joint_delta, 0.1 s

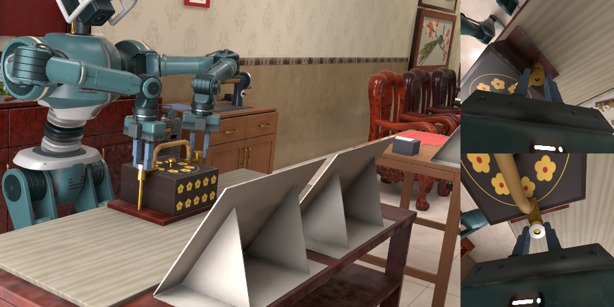R joints 100 38 -103 110 -85 81 164, 419 -129 998, 0 0 -100, 100 -5 0, 29. L joints 99 36 -102 109 95 -82 -163, 421 120 995, -1 0 -100, 82 58 -1, 28. Torso joints 434. Base. Camera 1483 -1350 1406, -53 82 -22, 83 56 9

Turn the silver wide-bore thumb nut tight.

R500500500500500500501495 L499499500498499500497496 B500500500
